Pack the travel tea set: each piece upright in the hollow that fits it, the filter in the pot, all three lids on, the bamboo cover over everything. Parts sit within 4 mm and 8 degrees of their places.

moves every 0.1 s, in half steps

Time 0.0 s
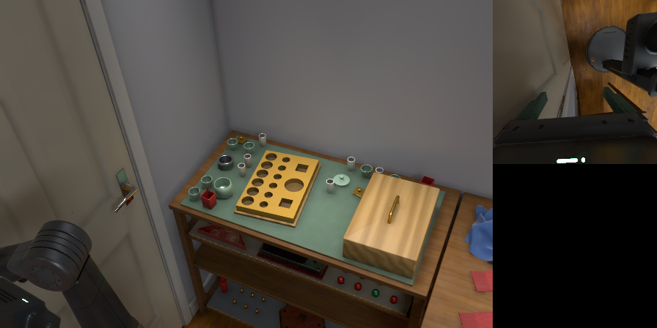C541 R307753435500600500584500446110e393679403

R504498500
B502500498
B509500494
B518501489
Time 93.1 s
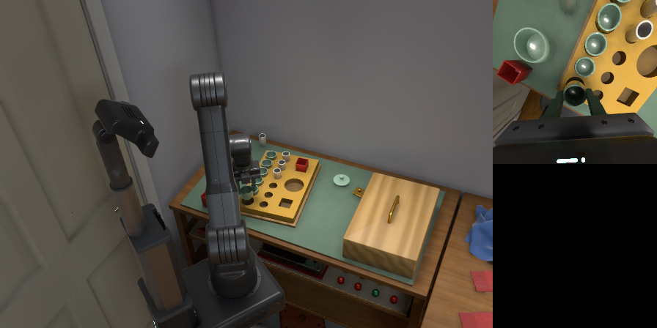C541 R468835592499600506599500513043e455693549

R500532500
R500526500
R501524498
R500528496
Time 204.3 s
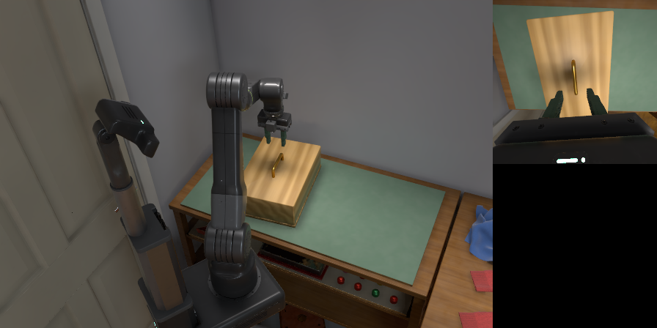C541 R499798614500600500592500461045e468689542

R499490497
hold
hold
hold
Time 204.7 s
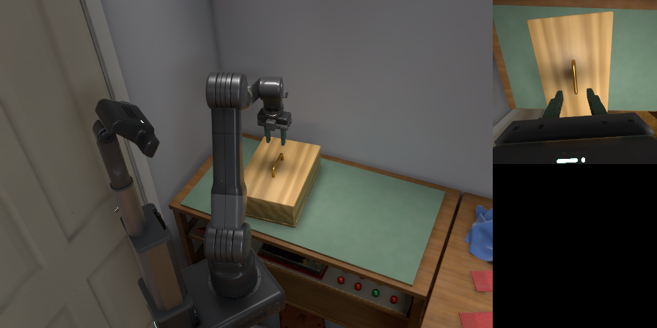C541 R499797614500600500592500461045e467689542

hold
hold
hold
hold
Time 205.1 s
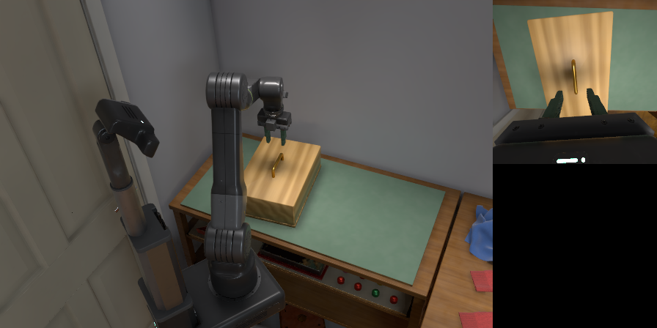C541 R499797614500600500592500461045e467689542

hold
hold
hold
hold
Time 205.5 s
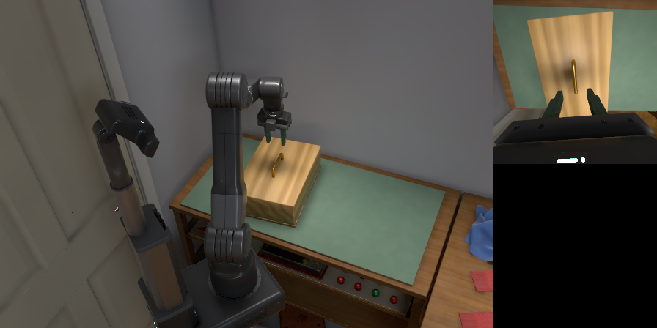C541 R499797614500600500592500461045e467689542

done
